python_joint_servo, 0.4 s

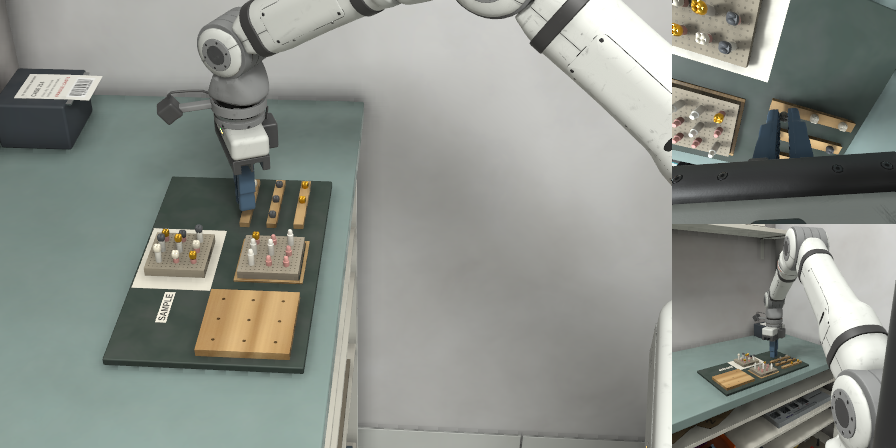R joints 15 50 73 0 57 -49, 702 -174 48, 1 0 -100, 55 -84 1, 8. Torso joints 500. Base. Camera 271 876 815, 23 -78 -58, -96 -27 -2
arm.servo_j([0.265, 0.869, 1.272, 0.001, 0.988, -0.848])
arm.gripper.move(0.008)
torso.move(0.500)
base.move(0.000, 0.000, 0.000)

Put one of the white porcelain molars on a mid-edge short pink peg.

arm.servo_j([0.208, 0.753, 1.435, 0.004, 0.949, -0.784])
arm.gripper.move(0.005)
